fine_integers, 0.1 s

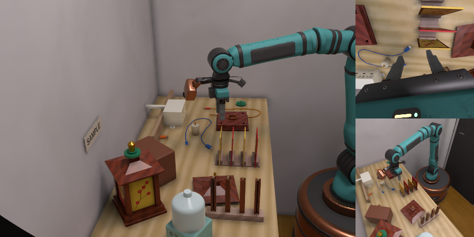R 701 27 987, -1 0 -100, 0 100 0, 55. Camera 984 1448 1723, -7 -88 -46, -99 10 -5
70144,2703,98749,1,-31362,-58,5544

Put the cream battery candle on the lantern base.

72997,-3615,96815,-3,-31388,54,5544
